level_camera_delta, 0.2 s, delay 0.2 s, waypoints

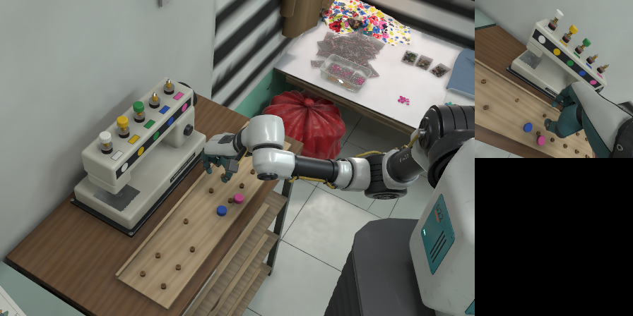R 27 1049 874, 0 100 0, -84 0 54, 16, tips 15 25 124, 15 69 125, 7 44 74, -10 40 66, -22 39 59. Base. Camera 1207, 5 75 66, 100 -7 0

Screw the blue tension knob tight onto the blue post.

R514554492500501500499t500500500i501499499m500500500r500500500l500500501 B500500500
